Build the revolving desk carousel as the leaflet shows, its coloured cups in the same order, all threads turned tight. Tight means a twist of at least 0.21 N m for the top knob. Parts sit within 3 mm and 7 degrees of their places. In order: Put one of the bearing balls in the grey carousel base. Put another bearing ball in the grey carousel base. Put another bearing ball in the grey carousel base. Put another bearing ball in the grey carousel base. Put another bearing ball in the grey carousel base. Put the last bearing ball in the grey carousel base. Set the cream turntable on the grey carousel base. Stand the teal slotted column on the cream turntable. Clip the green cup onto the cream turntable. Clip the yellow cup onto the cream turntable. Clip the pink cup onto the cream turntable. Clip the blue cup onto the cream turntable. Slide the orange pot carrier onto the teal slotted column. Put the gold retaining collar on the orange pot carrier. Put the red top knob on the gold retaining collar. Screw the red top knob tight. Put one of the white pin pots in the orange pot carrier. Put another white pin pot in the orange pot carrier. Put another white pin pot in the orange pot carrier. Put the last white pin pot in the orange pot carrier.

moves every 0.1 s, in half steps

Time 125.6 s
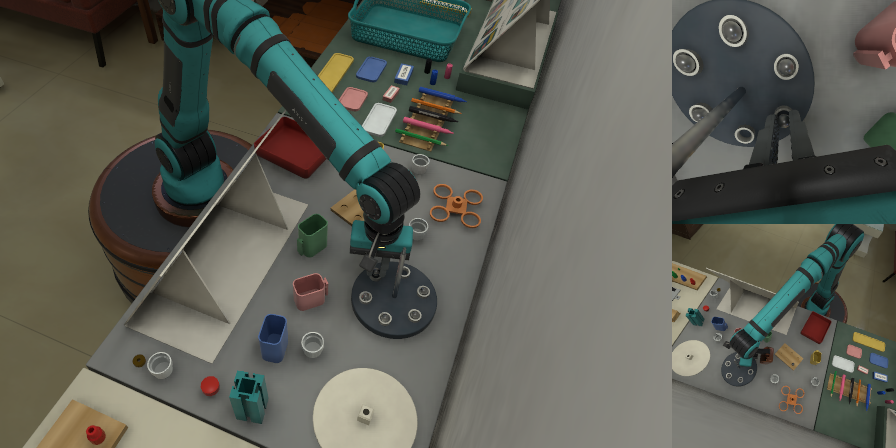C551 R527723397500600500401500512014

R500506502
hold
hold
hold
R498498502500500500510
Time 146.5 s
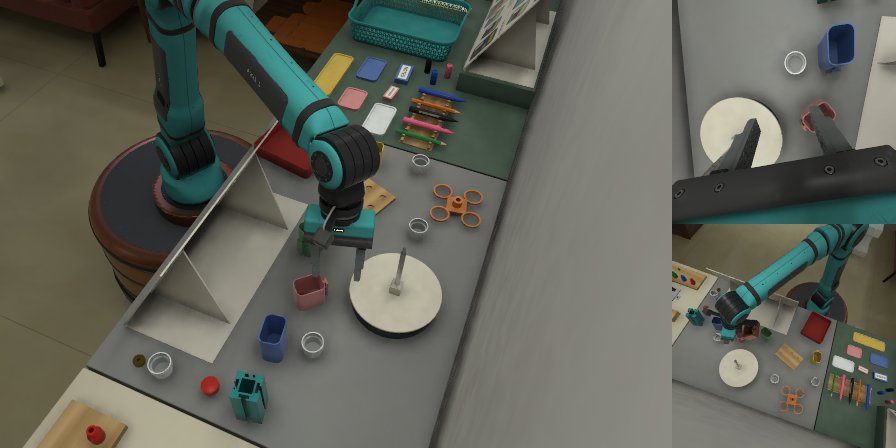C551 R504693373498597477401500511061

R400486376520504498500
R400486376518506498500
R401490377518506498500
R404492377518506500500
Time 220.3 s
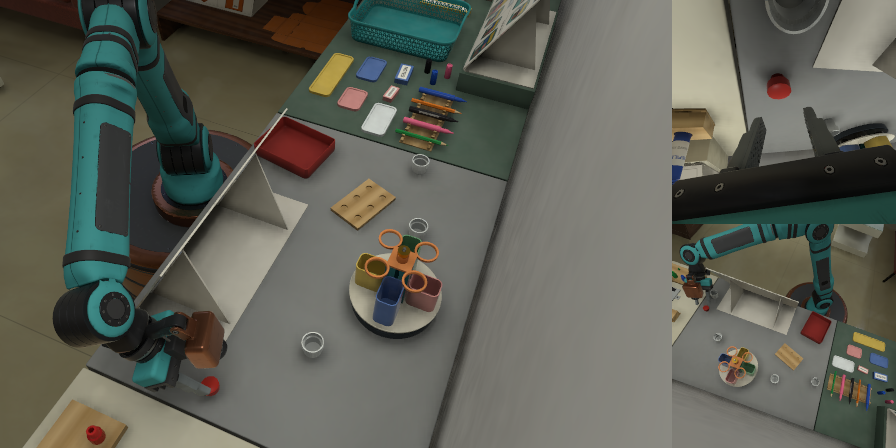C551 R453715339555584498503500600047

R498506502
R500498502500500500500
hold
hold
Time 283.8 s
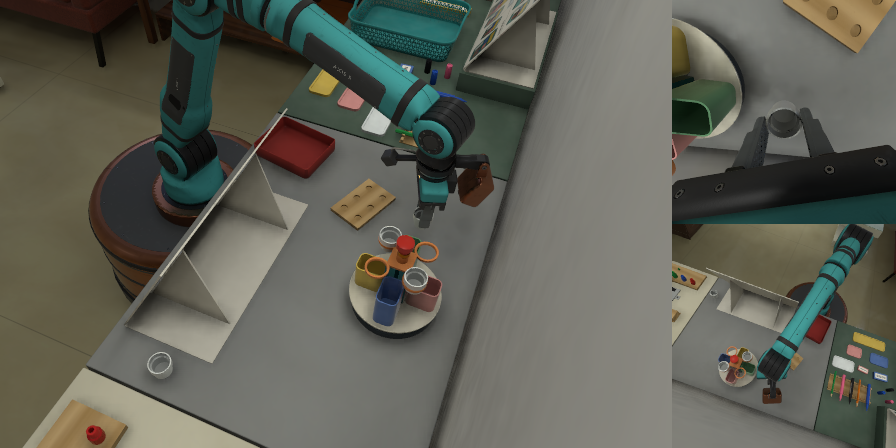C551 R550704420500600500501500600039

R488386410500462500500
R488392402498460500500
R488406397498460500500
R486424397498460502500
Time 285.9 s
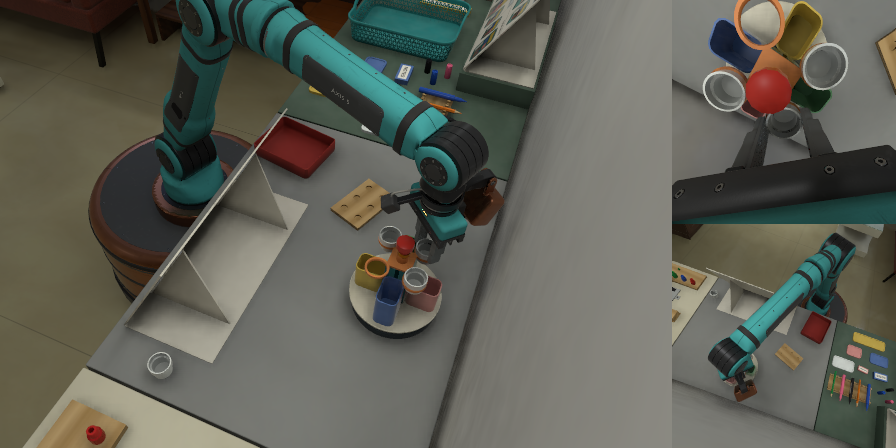C551 R547693390500600500462500592039

hold
R499496502500500500510
hold
hold
hold
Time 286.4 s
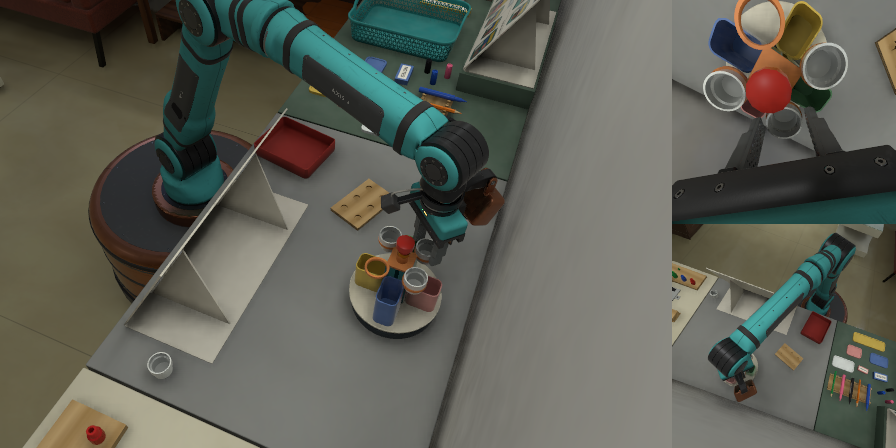C551 R547693390500600501462499592049

R497484501
R497460501
R489434495502504501500
R476420486504512500500
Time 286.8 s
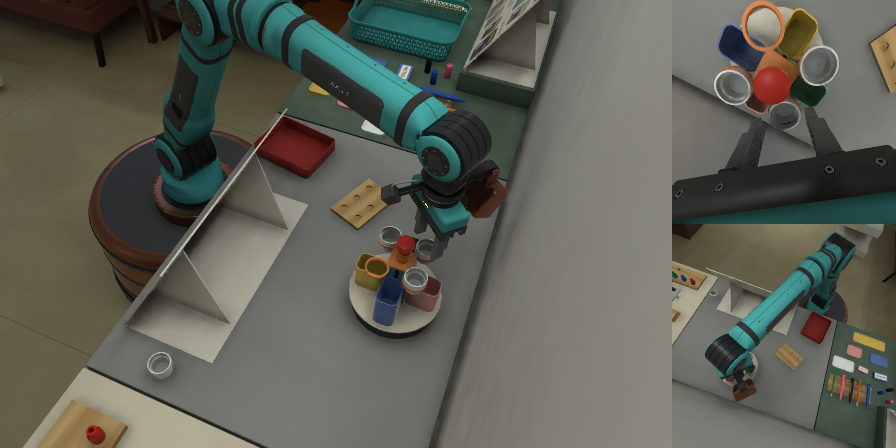C551 R546686390500600501463499593049

R453426466508518497507
R426446446509522493500
R403472433510520491500
R385498425508514488500
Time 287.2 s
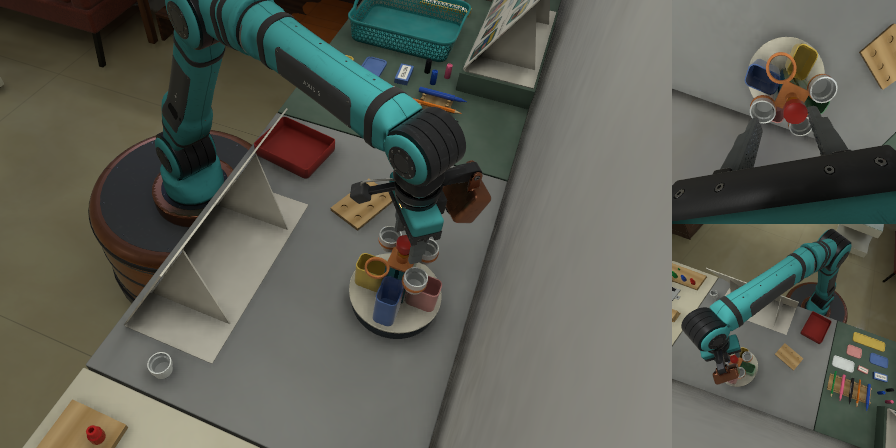C551 R533678380505600506475495597056

R378518425508508488500
R374528427505502487500
R373532432503498488500
R372534436503496488500
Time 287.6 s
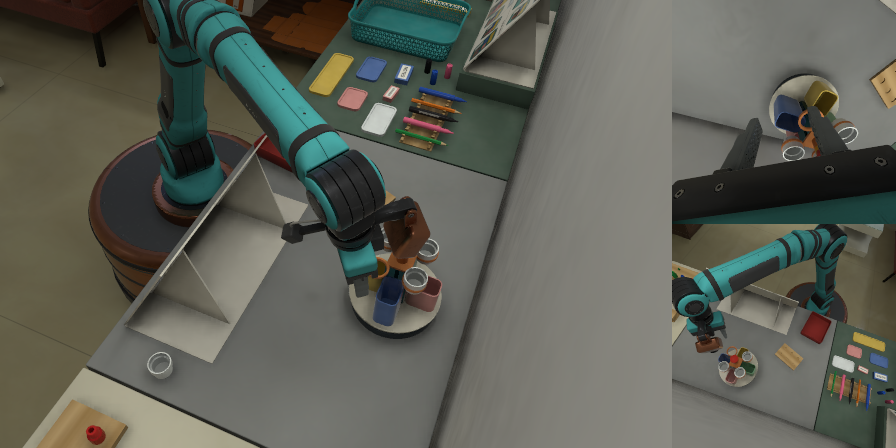C551 R511683367513599510475494597056

R371536439502494490500
R369540439503494490500
R369538442503494490500
R366540443503494490500
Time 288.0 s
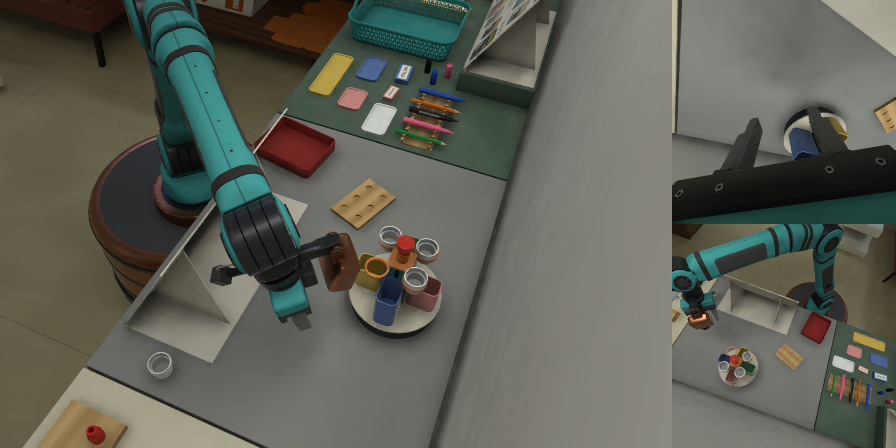C551 R488690356519597513471493596056

R366538446502492492500
R365540448504492493500
R365540451502492492500
R363540454503494492500
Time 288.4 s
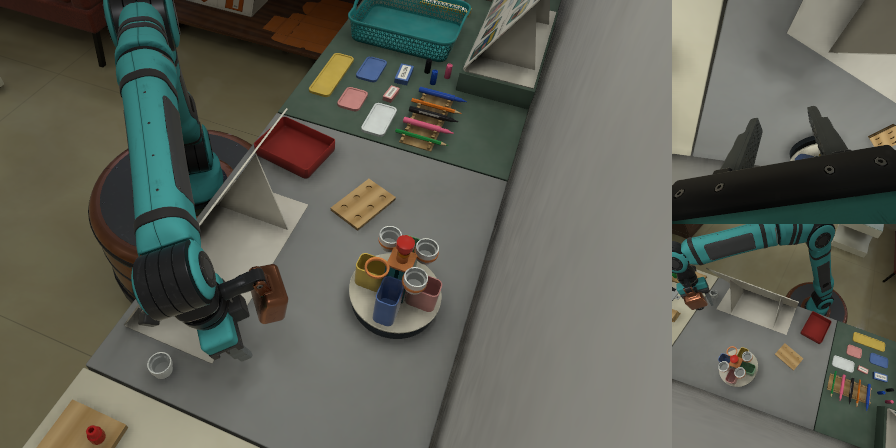C551 R465698346524596516466493594056

R361540462500496494500
R362540471498498493500
R370542484494496493500
R388544497490494492500
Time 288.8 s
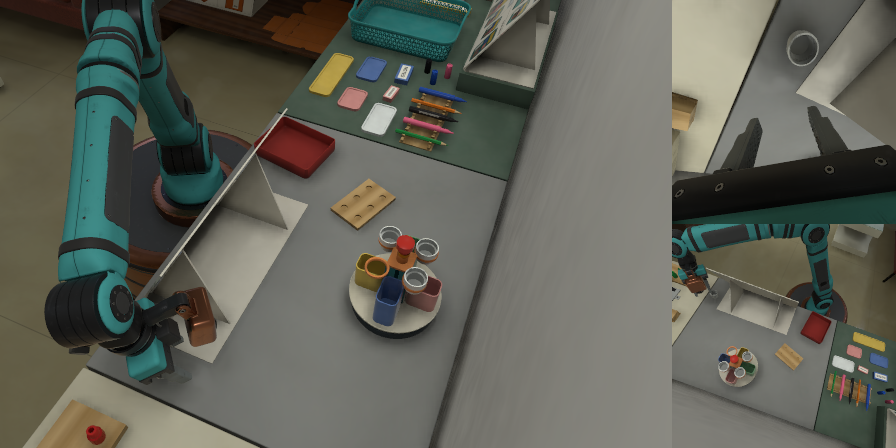C551 R441706341528595515464496593056

R419546504491494495500
R453546505
R481536503498498499500
R494522504
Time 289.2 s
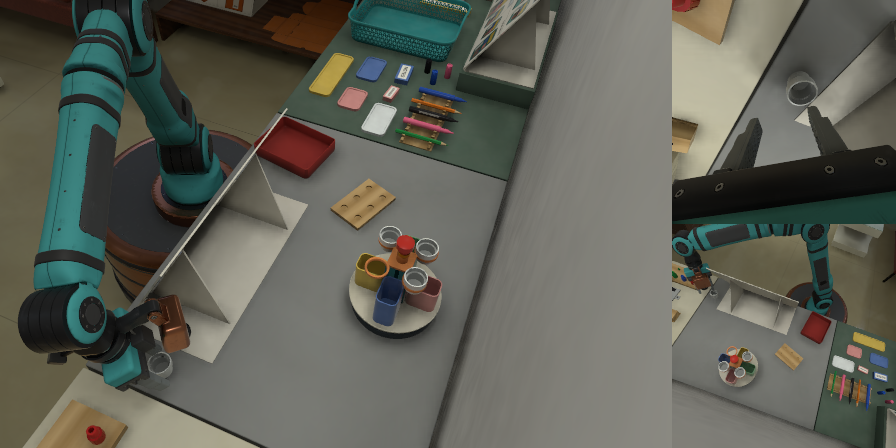C551 R433714341530594513462500592056

R498504504
hold
hold
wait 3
R500496504
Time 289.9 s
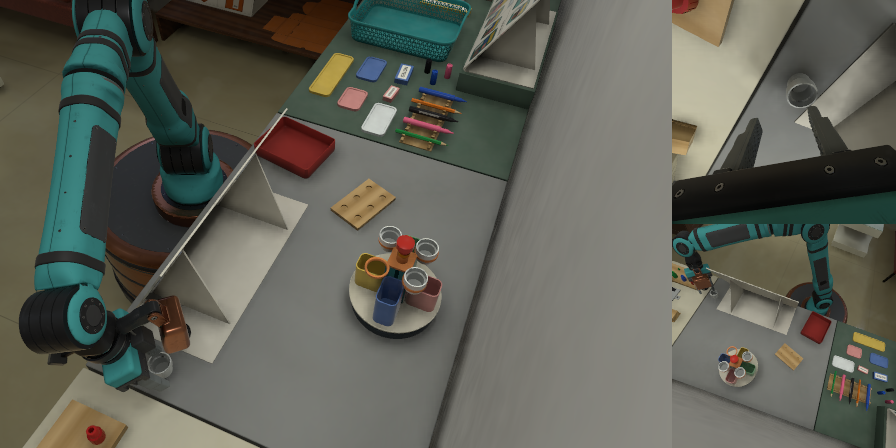C551 R433714341530594513461500592056

hold
hold
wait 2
R496500514
R492504525
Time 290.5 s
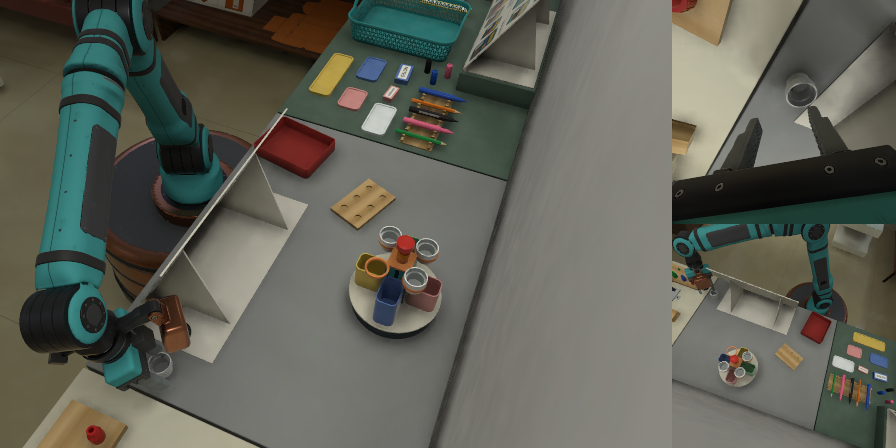C551 R433714342530594513461500592056

R487516536
R485526535
R489536526
R494536515
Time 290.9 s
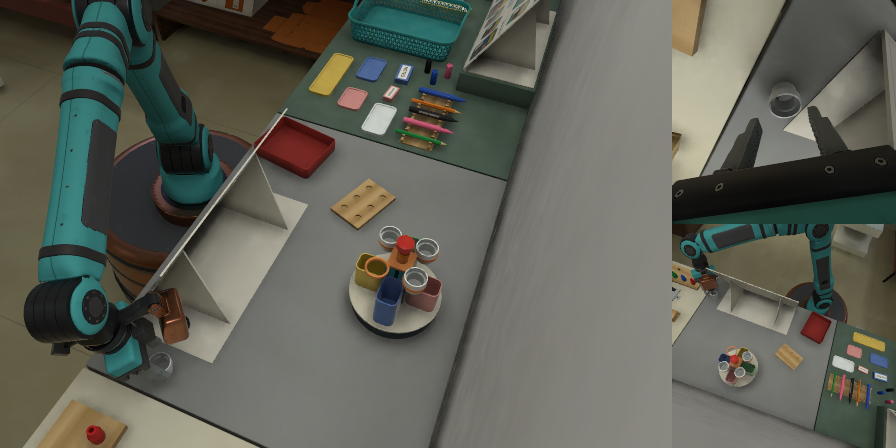C551 R430719348530594513461500592056

R498530506
R500522504
hold
hold
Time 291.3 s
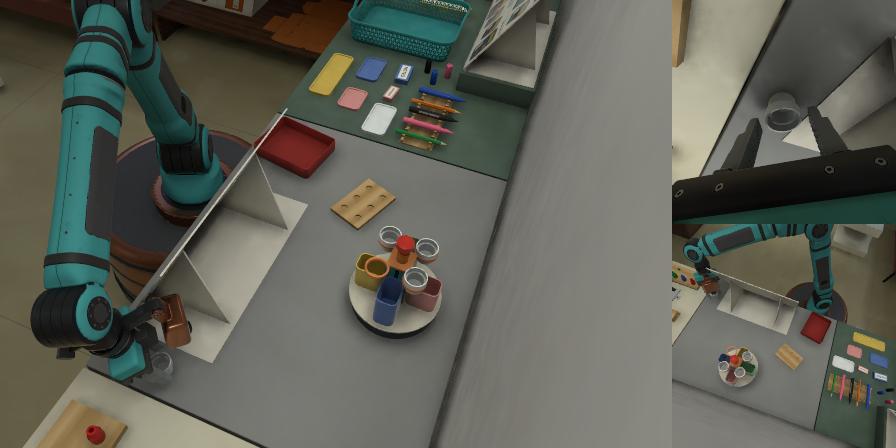C551 R430723348530594513462500592056

hold
R499496502500500500490
hold
hold
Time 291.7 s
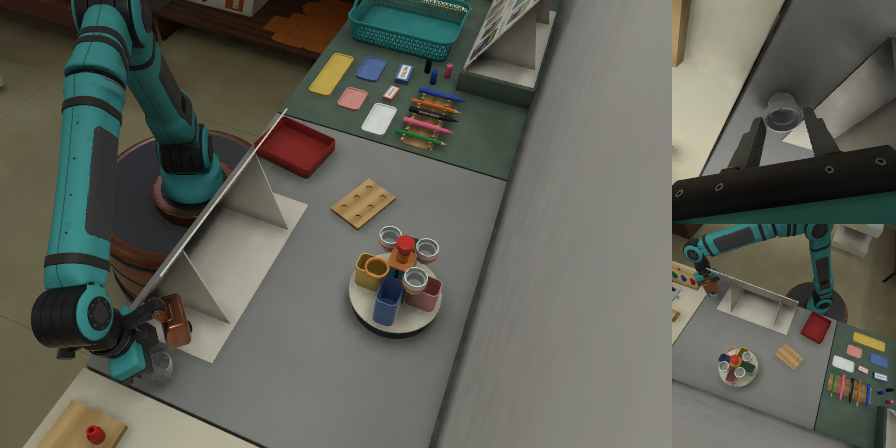C551 R430723348530594513461499592046

R499498502
R499498502498500499460
R499498502498500499460
R499498502500500500490
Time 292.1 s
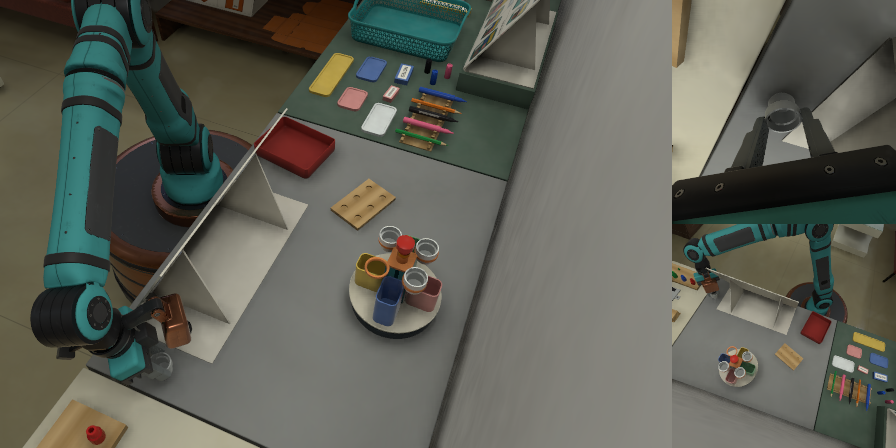C551 R430723348530594513462500592040

R499498502499500502490
R499498502499500502490
hold
hold
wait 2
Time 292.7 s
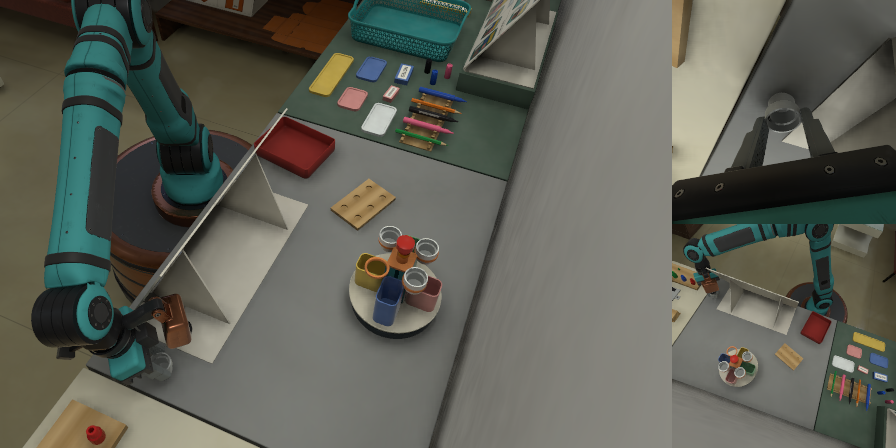C551 R430723348530595513462500592040

R502474501500500500500
R510452498502500501500
R533436488507500505500
R559440479512500507500
